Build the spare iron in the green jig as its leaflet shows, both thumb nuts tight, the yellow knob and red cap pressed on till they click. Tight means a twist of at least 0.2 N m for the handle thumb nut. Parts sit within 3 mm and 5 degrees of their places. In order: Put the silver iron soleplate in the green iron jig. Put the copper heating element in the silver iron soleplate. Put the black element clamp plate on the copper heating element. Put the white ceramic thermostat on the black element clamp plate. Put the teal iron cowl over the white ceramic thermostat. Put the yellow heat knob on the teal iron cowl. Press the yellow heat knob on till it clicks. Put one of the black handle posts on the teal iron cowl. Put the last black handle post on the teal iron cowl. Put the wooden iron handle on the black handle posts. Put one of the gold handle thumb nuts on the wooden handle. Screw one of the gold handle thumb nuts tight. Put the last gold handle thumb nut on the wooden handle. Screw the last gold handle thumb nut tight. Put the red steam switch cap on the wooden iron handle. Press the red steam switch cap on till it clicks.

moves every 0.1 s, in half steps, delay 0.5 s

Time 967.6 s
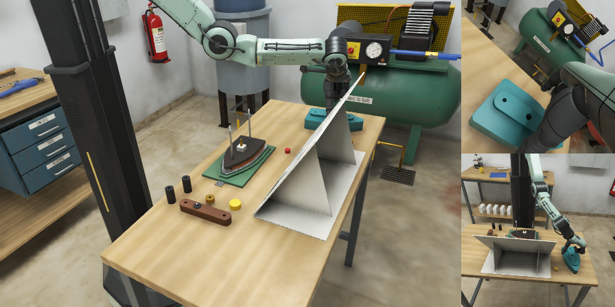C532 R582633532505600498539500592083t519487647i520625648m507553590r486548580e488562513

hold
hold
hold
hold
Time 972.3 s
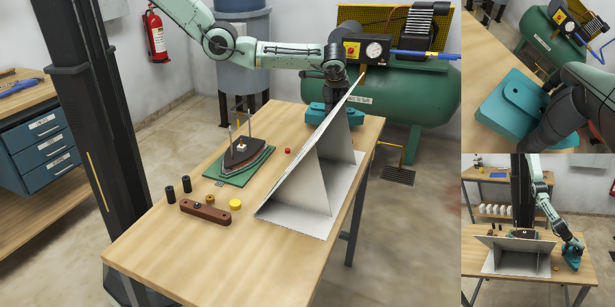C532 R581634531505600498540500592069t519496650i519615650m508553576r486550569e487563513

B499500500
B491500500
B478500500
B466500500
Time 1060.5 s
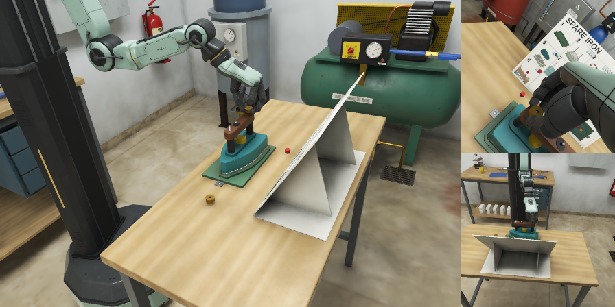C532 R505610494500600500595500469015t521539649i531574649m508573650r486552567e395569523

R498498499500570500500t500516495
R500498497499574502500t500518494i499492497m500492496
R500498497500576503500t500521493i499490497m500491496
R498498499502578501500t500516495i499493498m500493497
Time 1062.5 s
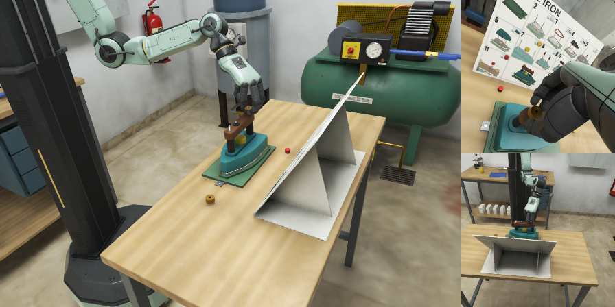C532 R506610494499600499567500426027t521532648i531578649m507578649r486550570e400567527

R501500498501438498500r500500501
R501500498501438498500
R500500500503436500500
R502498501503434500500
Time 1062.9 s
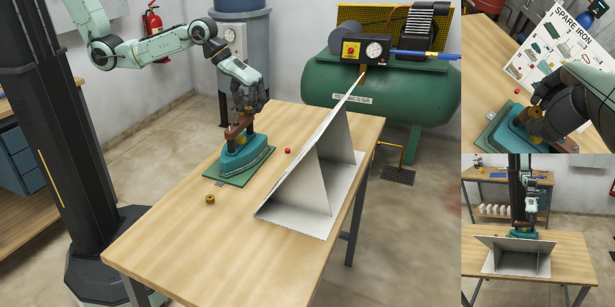C532 R506610494499600499591501459028t520532648i531579649m508579649r487549578e395569525

R500498500503430500500
R501498498502426501500
R501498498502422501500
R502500501502420501500
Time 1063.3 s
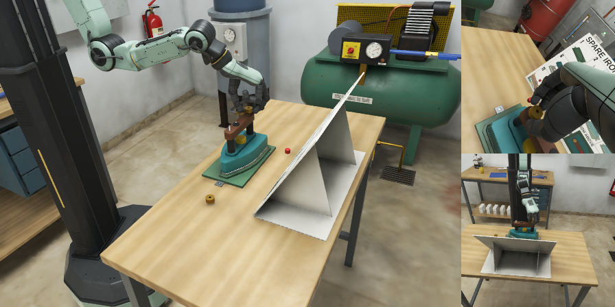C532 R506610494500600499599500512028t520532648i531579649m508579649r487548580e397568520

R502500501502420501500
R500498500502418501500i500501500
R500496500502420501500t499503500i500497500m500497500
R502496501500426500500t499504500m500496500
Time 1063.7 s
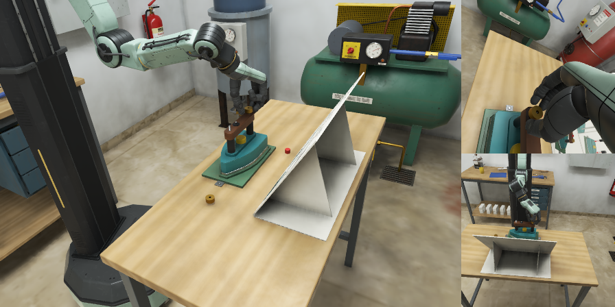C532 R505610494500600499583500556028t520532648i531579649m508579649r487548580e407563512

R502498501500438500500t500504500m500496500
R500498500500464503500t500504500i500496500m500496500
Rt500499500
Rt500501500i500501500m499500500
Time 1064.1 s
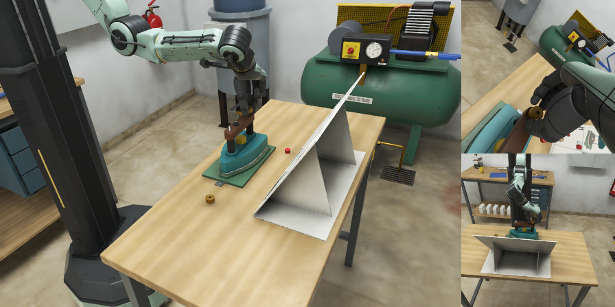C532 R506610494500600499536500593028t520532648i531579649m508579649r487548580e423552504

Rt501512497i499497499m499495498r500500498
R500500500500508500500t502523493i498493497m499491496r500500496
R500500500500530500500t503527490i498489496m500488494
R500500503500554500500t502525491r500500496
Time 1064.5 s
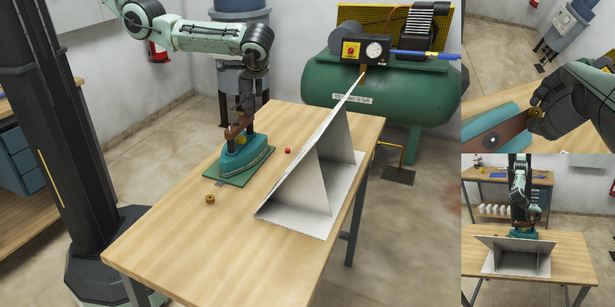C532 R506610494500600500492500600020t520536649i531575650m508575650r487548580e436541500

R500500503498568499500t502525491i499490497m500487495r500500497
R499500502500576497500r500500497
R499500502501580498500r500501497
R499500502500580500500r500501497
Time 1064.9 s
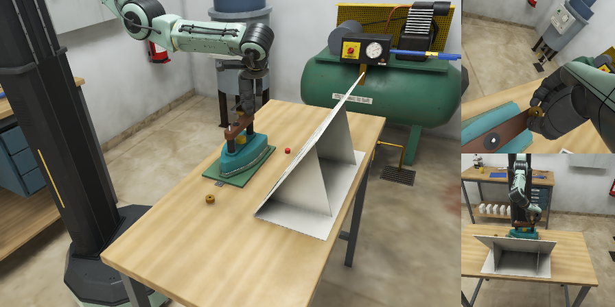C532 R506610494500600500497500600016t520538648i530573649m508574649r487548577e436541500

R502500501500580500500
R500500503500578497500r500501497
R499500502498576499500
R500500500498572499500
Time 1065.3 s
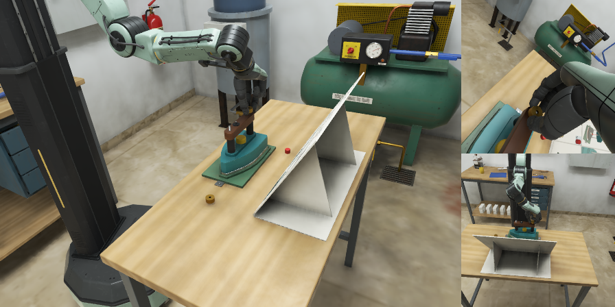C532 R506610494500600500548500588015t519539648i531572649m508574649r487548573e422553504

R500500500498568499500t503523492i498492498r500502498
R500500500498564499500
R500500500498562499500
R500500500500560500500t503522493m499488495
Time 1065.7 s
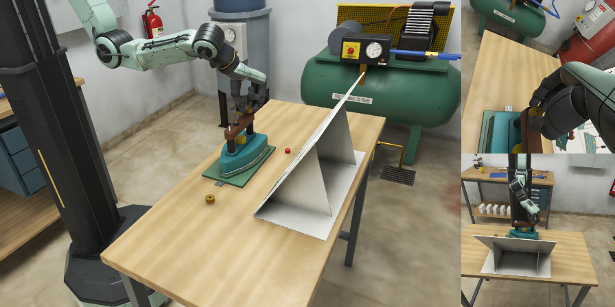C532 R506610494500600500589500545015t519539648i531572649m509574650r486550569e407563513

R500500500499560502500t503521493i499493497
R500500500497560500500t503520493m499489495
R500500500497560500500t503519494i499494498
R500500500500562500500t503520493i498493498
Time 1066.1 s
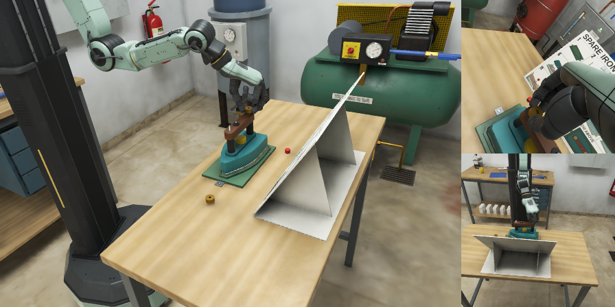C532 R506610494500600500600500501015t519539648i531572649m509574650r486552567e397568520

R501500498500564500500t503523492i498491497m499487495
R501500498500566500500
R500500500499568502500t503524492i498490497
R501500498499572502500m500489495
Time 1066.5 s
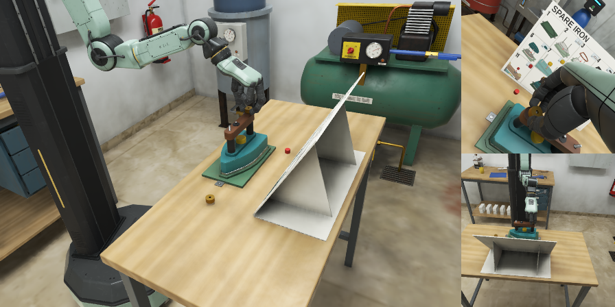C532 R506610494500600500587500451015t519539648i531572649m508574649r486552567e395569525

R501500498502576501500
R498500499502578501500t502520493i498492497m500491496
R498500499500580503500t501509498i499496499m500496499
R498500499500578503500t499500500i500499500m499500500
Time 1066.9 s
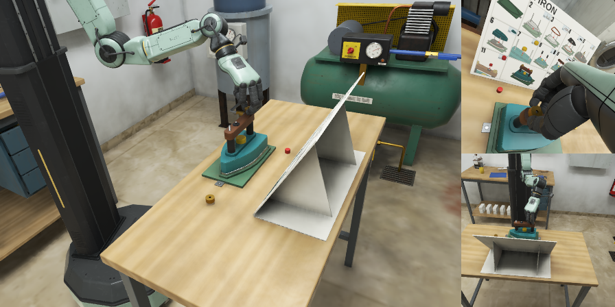C532 R506610494501600500553500415014t520539648i531572649m507572649r486552567e400567528

R498498499500540503500t500499500i500501500m500501500
R498500499502486501500
R498500499500446500500t501500500i500501500m500501500
R497498500500426500500t500499500i500502500m500502500
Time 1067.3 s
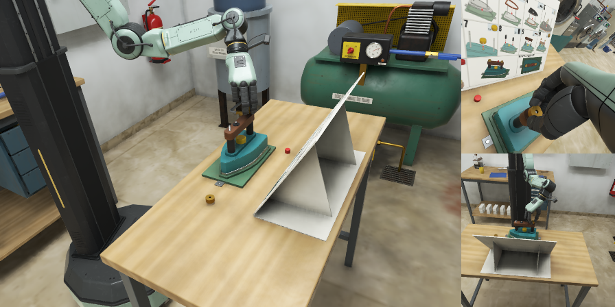C532 R506610494501600500497500400014t520539648i531573649m507572649r486552567e414562529

R500500500500418500500t499497499i500504500m500504500
R501500498501420498500i500504500
R500500500501424498500i500502500
R500500500500426497500t500499500m500502500r500498505
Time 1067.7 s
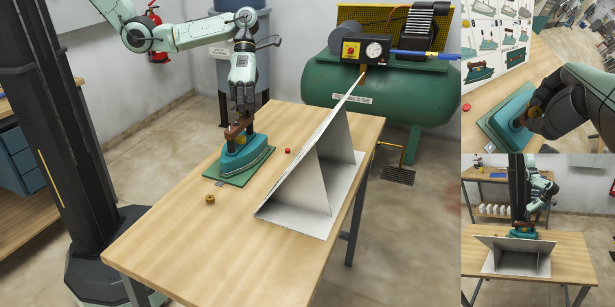C532 R506610494500600500483500401019t520536649i531574649m507574649r486552567e422557529

R502498501500430497500m501502500r500497507
R502498501500434497500t500500501i500501500r500497509
R500498500500436497500r500499507
R500500500501438498500r500500505
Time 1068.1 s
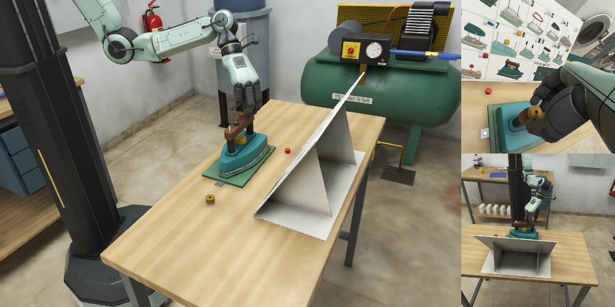C532 R506610494499600500541501409025t520533648i531578649m507577649r486552567e407565528

R503498500501440498500r500500503
R501498498501440498500
R500498500501438498500
R502498501501438498500r500500501
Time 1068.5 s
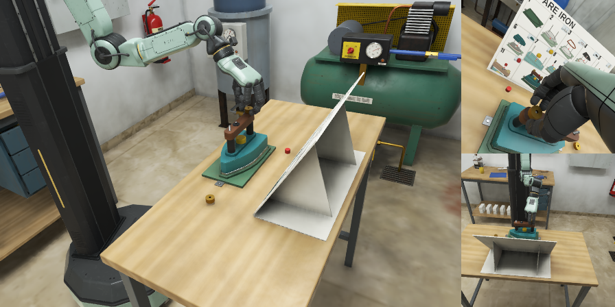C532 R506610494499600499581500441027t520533648i531579649m508579650r487549575e397568526

R501498498501438498500
R501498498503434500500
R501498498503430500500
R501498498500428500500
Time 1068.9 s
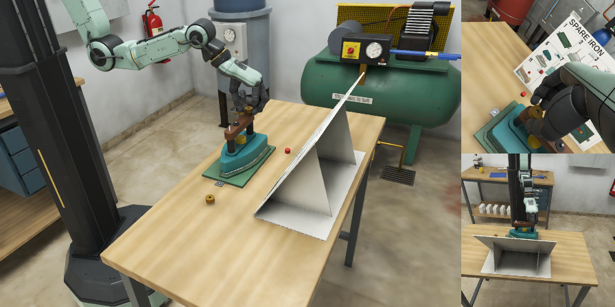C532 R505610494499600499599501484027t520533649i531579649m508580650r487549579e395568523

R503498500500424500500
R503498500502420501500
R500498500502420501500
R500498500502418501500
